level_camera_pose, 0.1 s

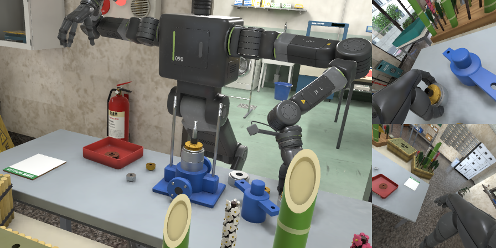R -376 132 1249, 0 100 0, -50 0 -87, 96, tips 15 -12 123, 21 106 124, 4 106 125, -13 107 122, -28 104 102. L 297 433 739, 0 100 0, -33 0 94, 53, tips 15 -12 124, 24 -80 125, 6 -79 125, -9 -40 59, -21 -40 53. Base. Camera 455, 2 31 95, 100 -7 0
R406533562500600500450500413096t500500500i500500500m500500500r500500500l500500500 L574608435500600500467500594053t500500500i500500500m500500500r500500500l500500500 B500500500

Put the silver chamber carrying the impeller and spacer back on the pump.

L574604435500600500467500594037t501478496i499512499m500510498r499499498l500499499
